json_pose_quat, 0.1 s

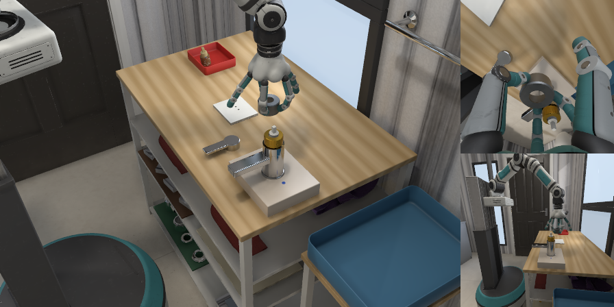R 585 -344 188, 0 0 -100, -34 -94 0, 51, tips 0 -32 145, 89 -29 145, 19 27 145, -20 28 146, -96 -31 142. Base. Camera -138 -1143 937, 45 61 -65, 78 -62 -4
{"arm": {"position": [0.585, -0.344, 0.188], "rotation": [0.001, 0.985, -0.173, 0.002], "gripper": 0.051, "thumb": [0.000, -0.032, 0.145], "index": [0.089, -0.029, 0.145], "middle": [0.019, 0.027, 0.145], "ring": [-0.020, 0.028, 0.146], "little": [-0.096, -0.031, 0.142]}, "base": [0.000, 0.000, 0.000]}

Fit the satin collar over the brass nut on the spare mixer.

{"arm": {"position": [0.559, -0.380, 0.218], "rotation": [0.001, 0.990, -0.138, 0.001], "gripper": 0.036, "thumb": [0.000, 0.002, 0.124], "middle": [0.000, 0.001, 0.128], "ring": [-0.001, -0.001, 0.127]}}
